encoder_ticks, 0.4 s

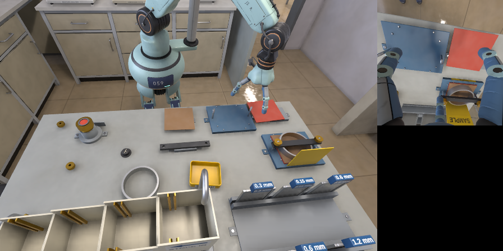R joints -39 32 88 -7 52 -19, 424 346 945, 2 2 -100, 48 88 2, 142, tips 0 -86 144, 75 43 143, -75 43 144. Torso joints 263. Base. Camera 929 -84 1457, -62 18 -76, 24 97 4
1609,2414,3052,1969,2635,1836,142,0,-86,144,75,43,143,-75,43,144,263,0,0,2048

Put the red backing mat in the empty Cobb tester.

1572,2453,2993,2035,2602,1294,142,0,-91,141,79,45,140,-80,46,141,263,0,0,2048
